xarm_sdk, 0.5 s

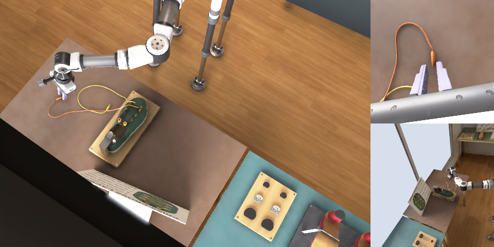R 859 -193 21, 22 -7 -97, -33 -94 -1, 18. Base. Camera 1322 504 1699, -34 -10 -93, -48 87 8
arm.set_servo_cartesian([858.8, -193.1, 20.8, -179.7, -13.6, -19.2])
arm.set_gripper_position(142)
base.move(0.0, 0.0, 0.0)

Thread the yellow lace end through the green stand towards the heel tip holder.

arm.set_servo_cartesian([853.0, -167.4, 49.9, -178.9, -17.7, -16.6])
arm.set_gripper_position(235)
